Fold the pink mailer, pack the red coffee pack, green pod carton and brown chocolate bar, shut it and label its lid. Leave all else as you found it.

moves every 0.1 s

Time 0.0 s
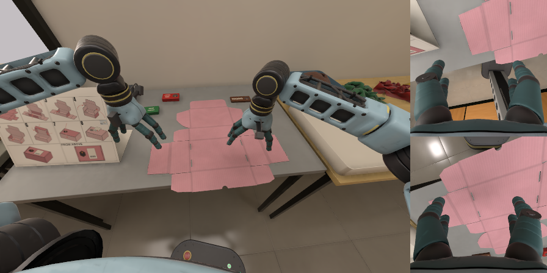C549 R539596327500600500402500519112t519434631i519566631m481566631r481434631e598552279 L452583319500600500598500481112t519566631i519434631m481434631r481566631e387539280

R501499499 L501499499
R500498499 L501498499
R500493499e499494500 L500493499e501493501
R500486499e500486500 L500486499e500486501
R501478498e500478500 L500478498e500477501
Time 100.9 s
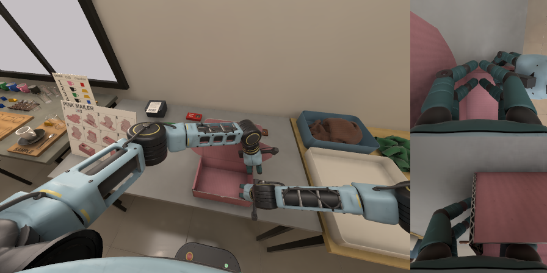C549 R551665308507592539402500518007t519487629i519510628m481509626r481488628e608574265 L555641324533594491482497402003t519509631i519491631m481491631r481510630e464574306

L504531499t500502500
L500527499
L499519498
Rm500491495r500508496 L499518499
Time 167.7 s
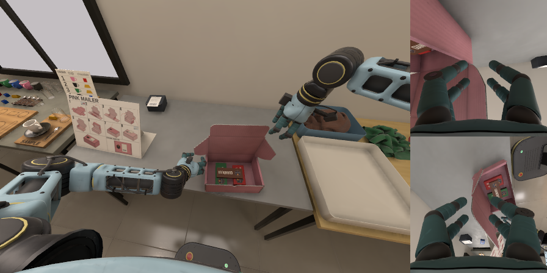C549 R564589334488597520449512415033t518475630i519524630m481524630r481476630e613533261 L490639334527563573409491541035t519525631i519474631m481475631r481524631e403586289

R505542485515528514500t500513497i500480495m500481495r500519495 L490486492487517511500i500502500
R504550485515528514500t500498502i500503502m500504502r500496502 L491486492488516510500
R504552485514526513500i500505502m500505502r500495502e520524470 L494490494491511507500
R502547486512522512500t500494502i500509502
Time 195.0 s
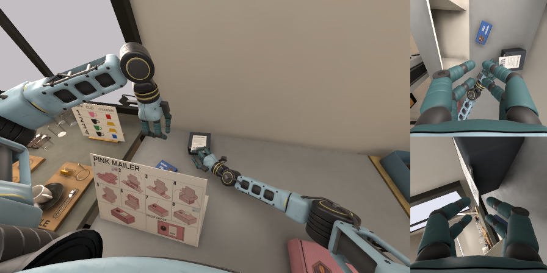C549 R491651350433526570497593463025t519479631i519521631m481521631r481479631e579603265 L464588330500600500519500598011t518514631i519487631m481486631r481514631e399550295

R497501506
hold
Rt500504500i500495500m500495500r500505500
hold
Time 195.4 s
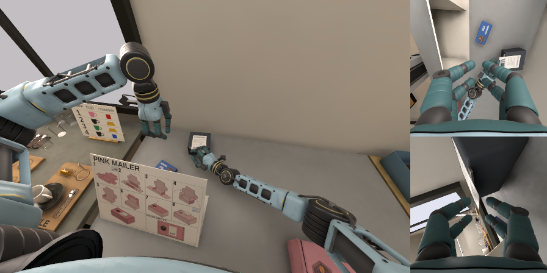C549 R490651352434527570498593463022t519481631i519519631m481519631r481481631e577604265 L464588330500600500519500598011t518514631i519487631m481486631r481514631e399550295

Rt500505500i500495500
Rt500505500i500495500m500495500r500505500
Rt500504500i500495500m500495500r500505500
Rt500505500i500495500m500495500r500505500
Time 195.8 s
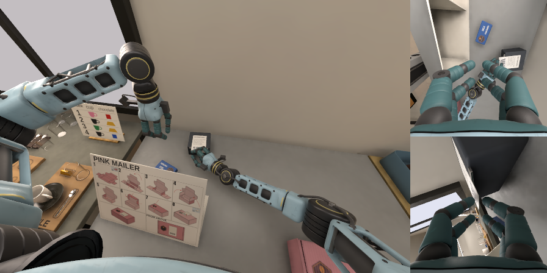C549 R490651352434527570498593462011t519487631i519513631m481514631r481487631e577604265 L464588330500600500519500598011t518514631i519487631m481486631r481514631e399550295

Rt500505500i500495500m500495500r500505500
Ri500495500m500495500r500505500
Rt500505500i500495500m500495500r500505500
Rt500499500i500495500m500495500r500505500
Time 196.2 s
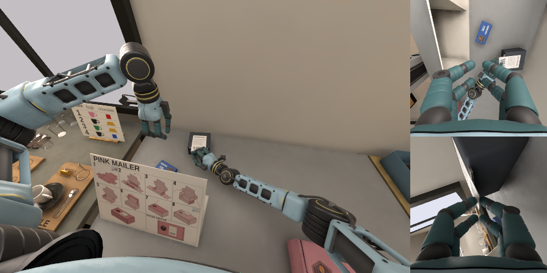C549 R490651352434527570498593463002t519490631i519508631m481509631r481491631e577604265 L464588330500600500519500598011t518514631i519487631m481486631r481514631e399550295

Rt500501500i500498500m500497500r500503500
Rt500504498i500496498m500496498r500504498
Rt500507497i500492496m500492496r500508496
Rt500505498i500496497m500496497r500504497
Ri500495498m500495498r500505498
Rt500505499
Ri500494498m500494498r500506498
R501496496t500506498i500492497m500493497r500507497 L510501501
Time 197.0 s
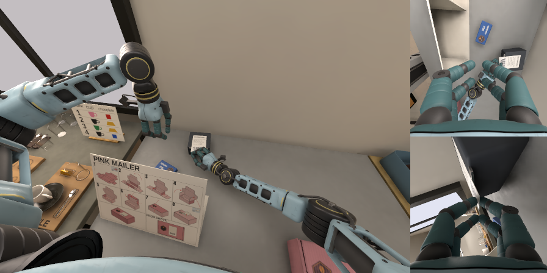C549 R490651352434526570498593463000t519492631i519506631m481506631r481494631e577603265 L464588330500600500519500598011t518514631i519487631m481486631r481514631e399550295

R500491491t500507497i500491496m500491496r500509496 L526503507
R501483486t500508496i500490494m500490495r500510495 L543506512
R504476480i500489494m500489495r500511495 L557508516
R510468479i500491495m500491495r500509495 L563511517
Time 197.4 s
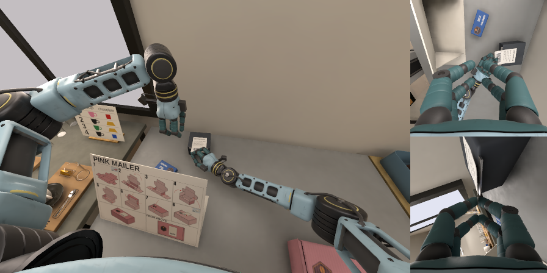C549 R491645348434526570497593463000t519493630i519505630m481506630r481494630e582600266 L478591334500600499519501598011t518514631i519487631m481486631r481514631e408550302

R513463480i500490495m500489495r500511495 L566514518
R518462479500500500500t500507497i500489495e522479507 L565519519e560503523
R524462478500501500500e538470499 L564524519e560504518
R532466475499502500500e541471492 L562529517
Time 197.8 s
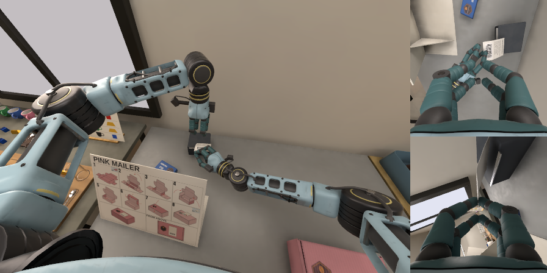C549 R497634341435527571497593463000t519493630i519505630m481506630r481494630e593591268 L499598341499600498519502598011t518514631i519487631m481486631r481514631e428552310

R541471472499504500500e544473484 L560533517
R547476471499505501500e544476475 L558536516
R550479471499506501500e542479468 L556538516
R549481472498506501500 L553538515
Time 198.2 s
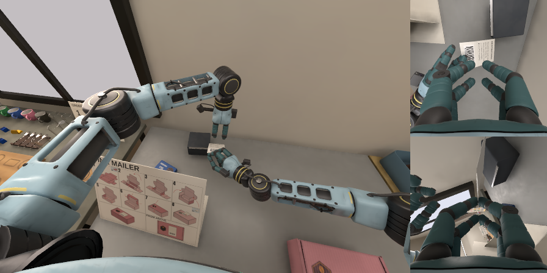C549 R512626332439528574495592461000t519493630i519505630m481506630r481494630e608582261 L519610347499600498519502598011t518514631i519486631m481486631r481514631e448555312

R545483475498506500500 L549536515
R534487480499504500500 L537529511
R519492488 L521517506
L508507502
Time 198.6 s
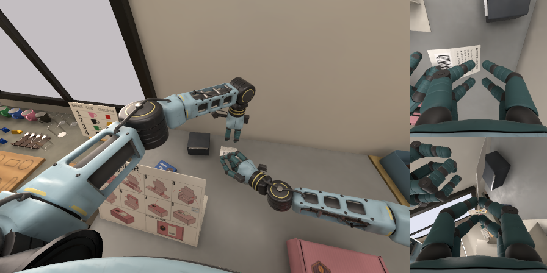C549 R523622326442529576493591460000t519493630i519505630m481506630r481494630e616577252 L530619351499600499519502598011t518514631i519486631m481486631r481514631e466560309

R500498499t500506498i500491496m500491496r500509496
Rt500503499i500495498m500495498r500505498
Rt500502499i500496498m500496498r500504498
hold
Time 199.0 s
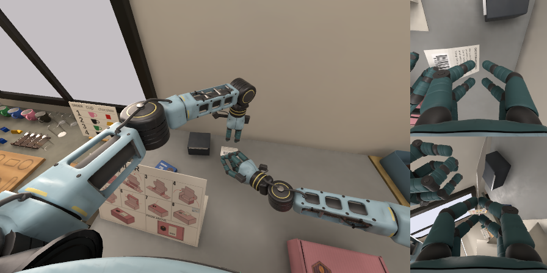C549 R523622326442529577493591460000t519493631i519505630m481506631r481494631e617577251 L531619351500600499519501598011t518514631i519486631m481486631r481514631e467560308

hold
L498499499
R498499499
hold
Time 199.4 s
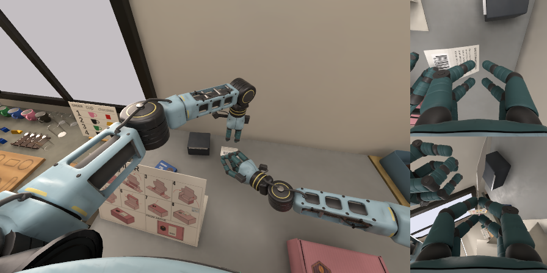C549 R523622326442529577493591460000t519493630i519506630m481506630r481494630e617577251 L531619351500600499519501598011t518514631i519486631m481486631r481514631e467560308

hold
hold
hold
R499500499500501500500 B497497500
B493491500
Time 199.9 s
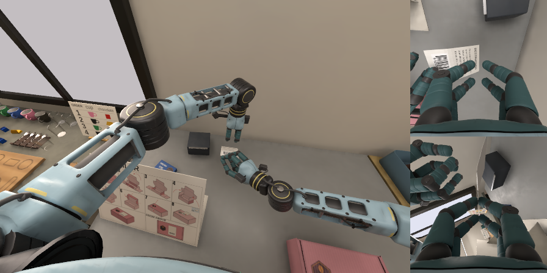C549 R523622326443529577493591460000t519493630i519506630m481506630r481494630e617577250 L531619351500600499519501598011t518514631i519486631m481486631r481514631e467560308

B487485500
B482479500
B477473500
B473468500
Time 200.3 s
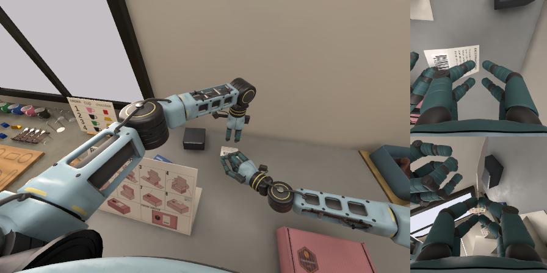C549 R523622325443529577492591460000t519493630i519506630m481506630r481494630e618577250 L531619351500600499519501598011t518514631i519486631m481486631r481514631e467560308

B469463500
B465459500
B462455500
B459452499
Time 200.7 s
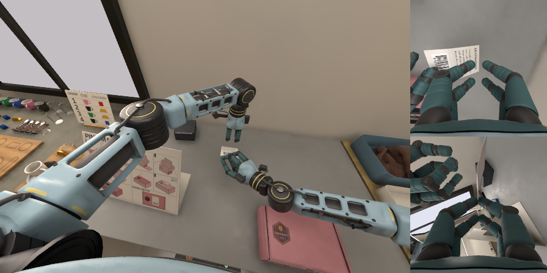C549 R523622325443529577492591460000t519493630i519506630m481506630r481494630e615577253 L531619351500600499519501598011t518514631i519486631m481486631r481514631e465560311

B457449499
B455448500
B455447500
B455446500
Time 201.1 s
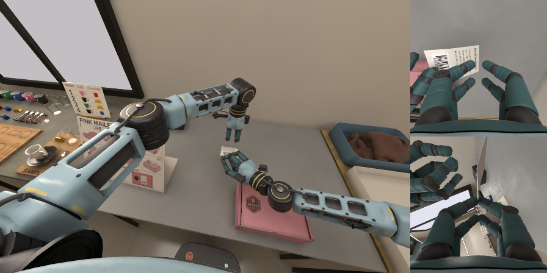C549 R523622326443529577492591460000t519493630i519506630m481506630r481494630e615577254 L531619351500600499519501598011t518514631i519486631m481486631r481514631e464560311

B455446500
B455447500
B456449499
R498499499 B459452499
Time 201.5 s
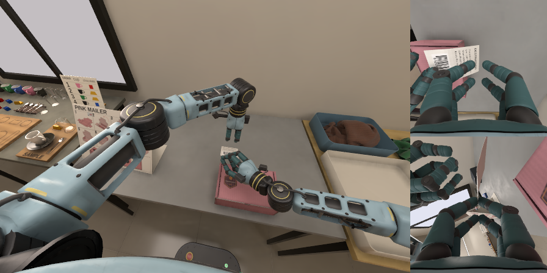C549 R523622326443529577492591460000t519493630i519506630m481506630r481494630e614577254 L530619351500600500519501598011t518514631i519486631m481486631r481514631e464560311

B462455500
B465459500
B468463500
B473468500
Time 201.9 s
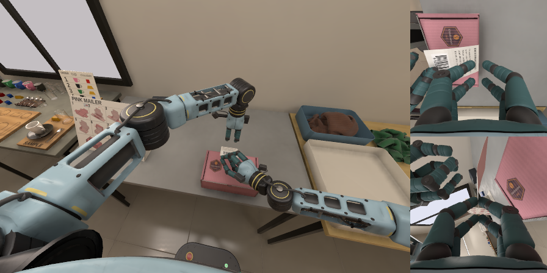C549 R523622326443529577492591460000t519493630i519506630m481506630r481494630e615577254 L530619351500600499519501598011t518514631i519486631m481486631r481514631e465560311

B477473500
B482478500
B487484500
B492491500
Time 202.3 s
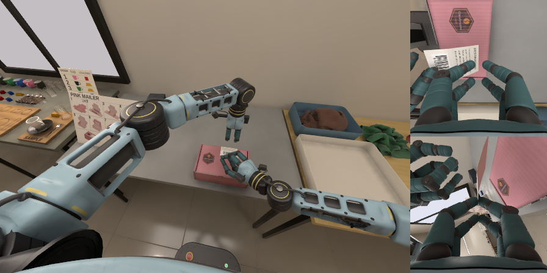C549 R523622326443529577492591460000t519493630i519506630m481506630r481494630e616577253 L530619352500600500519500598011t518514631i519486631m481486631r481514631e466560310

hold
hold
hold
hold
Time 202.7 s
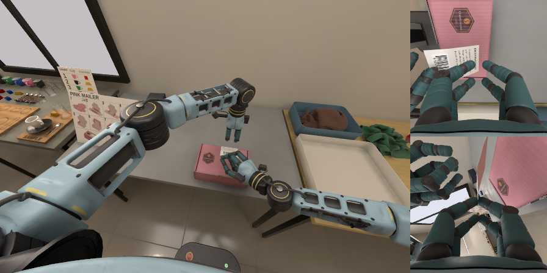C549 R523622326443529577492591460000t519493630i519506630m481506630r481494630e617577251 L531619351500600499519501598011t518514631i519486631m481486631r481514631e467560308

hold
hold
hold
hold
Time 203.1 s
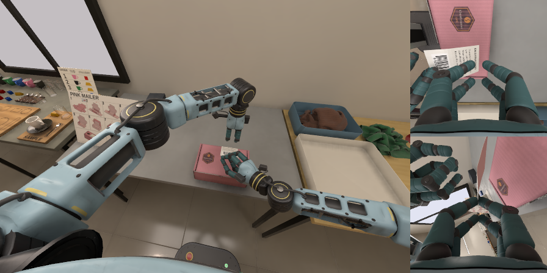C549 R523622326443529577492591460000t519493630i519506630m481506630r481494630e617577251 L530619351500600500519501598011t518514631i519486631m481486631r481514631e467560308

R499502500 L498502499
R500512503 L498511498
R501524505 L499523497
R501531505499500500500 L499532497
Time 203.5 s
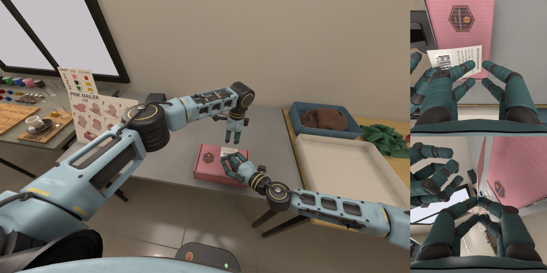C549 R523627327443529577492591460000t519493630i519506630m481506630r481494630e616579251 L530623351500600499519501598011t518514631i519486631m481486631r481514631e467561308

R501532502497499500500 L499536497
R500528498495500501500 L498537496
R499524495493500501500 L498537496
R498520494491500501500 L498536495
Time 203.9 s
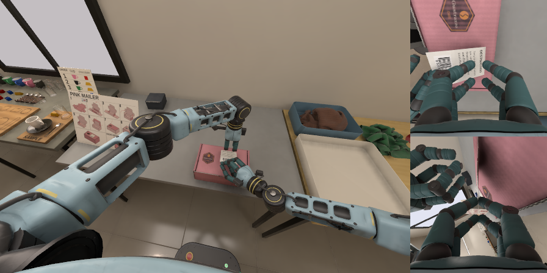C549 R524636327442533575491589455000t519493630i519506630m481506630r481494630e614584250 L530636350500600499519501598011t518514631i519486631m481486631r481514631e469567306

R498516495491500501500 L498534495
R498510497493500501500 L498528496501500500500
R499505498 L498522497
L498517498
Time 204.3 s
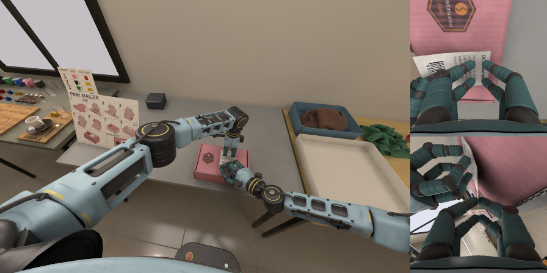C549 R523640326442537572490585448000t519493630i519506630m481506630r481494630e613584251 L530646349500600499519501598011t518514631i519486631m481486631r481514631e471572304

L498514498
L498511498
Rt500504499i500494498m500494498r500506498
Rt500505498i500493497m500493497r500507497
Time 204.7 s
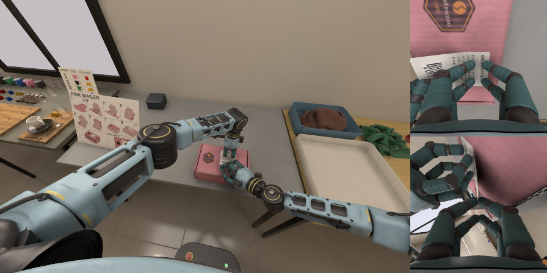C549 R524640327442537572490585448000t519493631i519506631m481506631r481494631e614584252 L531647350500600501519499598010t518513630i519486631m481485631r481513630e472573304

Rt500506498i500491496m500491496r500508496 Lt500501501m500501500r500501501
Rt500506497i500490495m500490495r500510495 Lr500502501
Rt500507497i500489495m500489495r500511495 Lt500502501
Ri500488494m500489494 Lm500502500
Rt500507497 Lt500502502
Lt500502501i500501500r500501501
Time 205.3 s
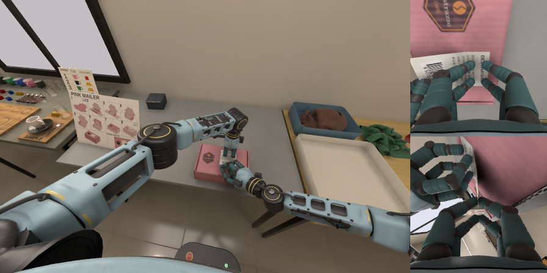C549 R524640327442537572490585448000t519493630i519505631m481506630r481494630e614584253 L531646350500600501519499598010t518513630i519487631m481485631r481513630e472573305

Rm500489495 Lt500497499i500507497m500508497r500494498
Rt500504498i500494497m500494497r500506497 Lt500493497i500513495m500513495r500488495
Rt499500500i500501500m500500501r500500499 Lt500492497i500513494m500515494r500486494
R499498499t500498500i500502500m500502500r500498500 Lt500492498i500511495m500512495r500488495
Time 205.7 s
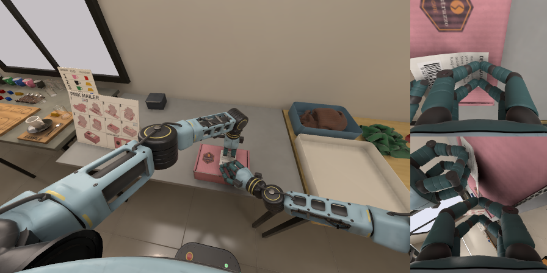C549 R524640326442537572490585448000t519493631i519506631m481507631r481493630e613584252 L530647350500600501519499598000t518508628i519496627m481494628r481506627e472573304

Rt500495500i500504500m500504500r500496500 L498507496t500495499i500506497m500508497r500492497
R499498498t500491500i500509500m500507500r500492500 Lt500496500i500505498m500506498r500494498
R499498498t500493500i500511500m500507500 Lt500498500i500503499m500504499r500496499
R498498497i500510500m500506501 Lt500499501i500501500m500502500r500498500
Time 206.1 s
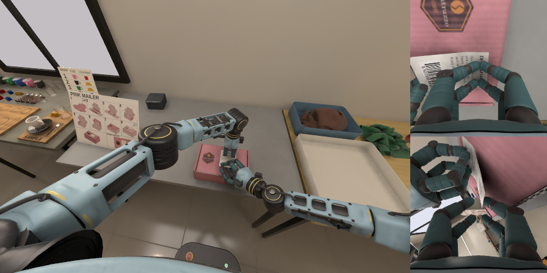C549 R524640326442537572490585448015t519485631i519515631m481513631r481486630e614584252 L531647350500600501519499598000t518508628i519495628m481494628r481506627e472573304

R498498495i500507499m500504500r500497500 Lt500501502i500499501m500500501r500500501
R497498493 Lt500502502i500497501m500498501r500502501
R497499492 Lt500503502i500496502m500498502r500503502
R497499491i500500499 Lt500504502i500496502m500497502r500504502
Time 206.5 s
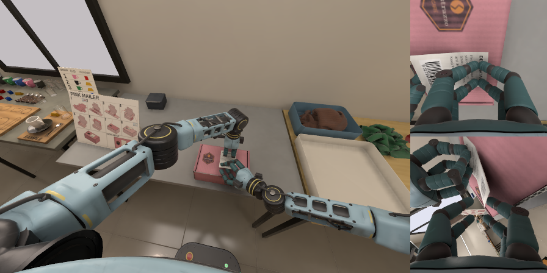C549 R524639325442537573490585449020t519484631i519520631m481516631r481484630e614583252 L531647350500600500519500598000t519507628i519493628m481493628r481506628e472573304

R497499490 Lt500505502i500496502m500496502r500505502
R497499490t500500501i500498500r500499501 Li500495502
R497499489 Lm500496502r500506503
R499499492i500497500 Lt500506503
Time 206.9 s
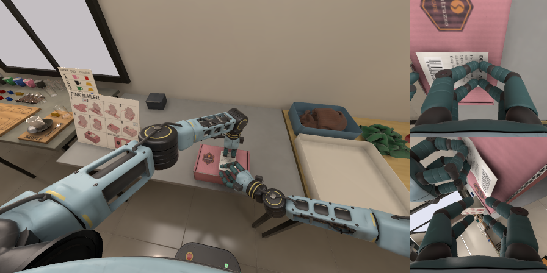C549 R523639323442537572490585448019t519484631i519519631m481516631r481484631e615584251 L531647350500600500519500598000t519508628i519493628m481492628r481507628e472573304

R498500495 Li500495502m500495502
R498500497i500498500
hold
hold
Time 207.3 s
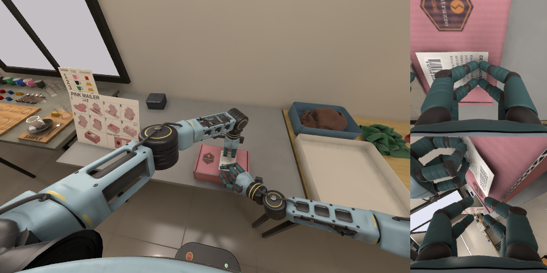C549 R523639321442537572490585448016t519484631i519516631m481516631r481483631e615584251 L531647350500600500519500598000t519508628i519492629m481492629r481507628e473573304

hold
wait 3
R499501502
hold
R499501502
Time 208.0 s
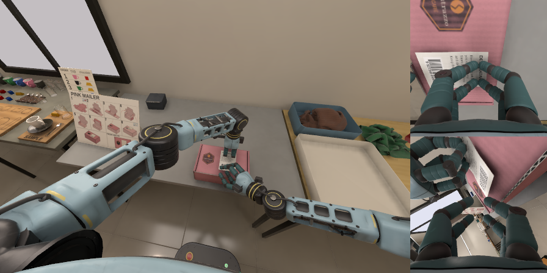C549 R523639322442537572490585448016t519484631i519516631m481516631r481483631e615584251 L531647350500600500519500598000t519508628i519492629m481492629r481507628e473573304

hold
hold
hold
R498498488499501499500
R498495477499504497500
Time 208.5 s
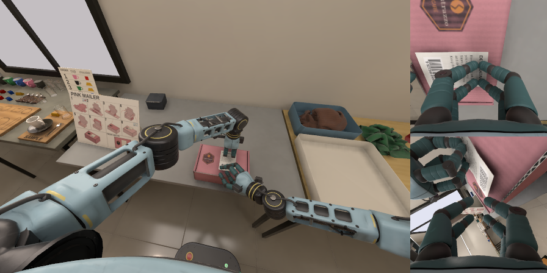C549 R522639321442538572490585448016t519484631i519516631m481516631r481483631e615584251 L531647350500600500519500598000t519507628i519492629m481492629r481507628e473573304

R502495475497509494500
R507497480496514491500
R511499488495518488500
R513501493494520487500e492502514
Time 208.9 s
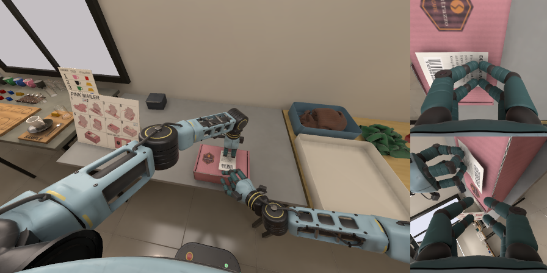C549 R525638314456545578490584446016t519484631i519516631m481516631r481483631e615583251 L531647350500600500519500598000t519508628i519492629m481492629r481507628e473573304

R514501495494520486500
R515501497494520486500 L497506499
R516501497493520486500 L497496499
R517500498493520487500t500494499i500505500m500506500r500495499 L497486497
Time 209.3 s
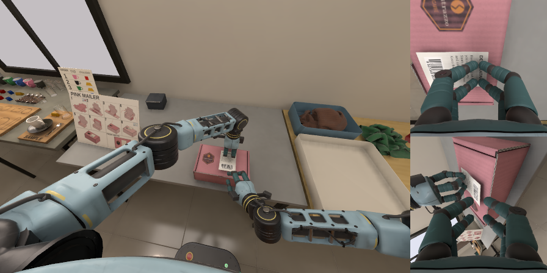C549 R530638313479554582490582443016t519484631i519516631m481516631r481483631e612584255 L531647350500600500519500598000t518508628i519491629m481491629r481507628e472573304

R520498498492520487500t500482499i500517500m500518500r500483499 L496480490e478489511
R524495498491519487500t500471500i500528500m500529500r500472500 L495478478t500502501i500497501m500498501r500504501
R536489500488516490500t500473500i500528500m500527500r500473500 L493483468i500498501m500498501
R547483504485511494500m500519500r500481500 L492489464t500501500
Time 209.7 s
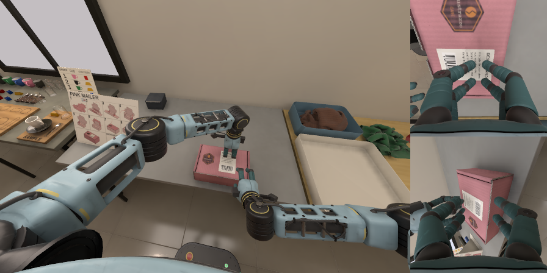C549 R540637311507564576489577437064t519459632i519539632m481539631r481461632e609585257 L529641344500600501519499598010t518513631i519487631m481487631r481513631e463570307

R558477508481507498500 L493500467
R561471510479503501500 L494510472
R557463510478501503500 L496518482
R548457509478501504500 L497520490
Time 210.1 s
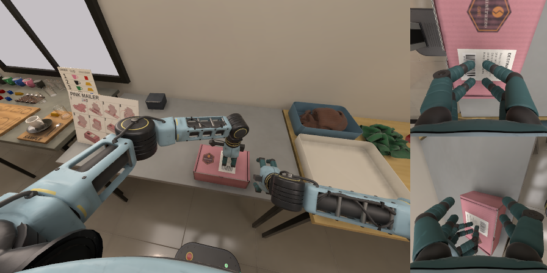C549 R557631314512578561486563423081t519451631i519548631m481548631r481452631e620571249 L528642335500600501519500598011t518514631i519486631m481486631r481514631e457572309

R537454507478501504500 L498520496
R527455505480500504500 L498517498
R516467503486500503500 L498511499
R507482502492500502500
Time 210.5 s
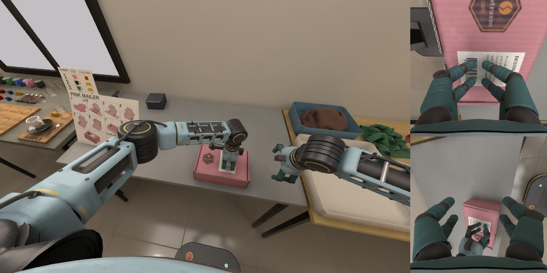C549 R570615316508592539483540410082t519451631i519549631m481549631r481452631e624561245 L528647335500600501519499598011t518513630i519487631m481487631r481513630e458574309

hold
Lt500501501
Lr500501501
R499500500 Li500499500
hold
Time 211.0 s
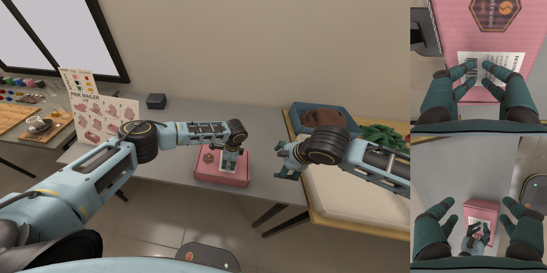C549 R571614316507593537483537409082t519451631i519549631m481549631r481452631e624561246 L528647335500600501519499598011t519513630i519486631m481487631r481513630e458574309

Lr500501502
Lt500502502i500499501
Lm500499501r500502502
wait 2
L498499498
L497487498t500509501i500493500m500493500r500509501
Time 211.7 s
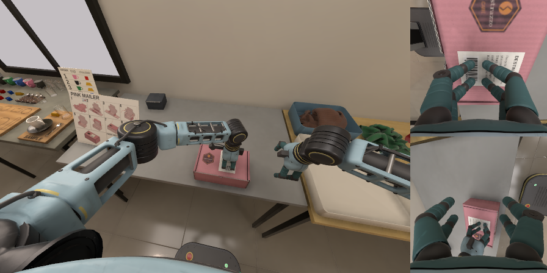C549 R571614316507593537482537409082t519451631i519549631m481549631r481452631e624560245 L528646334500600501519499598012t518514632i519486631m481486632r481514631e458574309

L494474499499499499500t500523501i500482500m500481500r500523501e489486506
L488463499499497498500t500525499i500478499m500478499r500526499e480482508
L474461496500494497500t500516499r500517499e465481509
L461463495499492496500t500505499
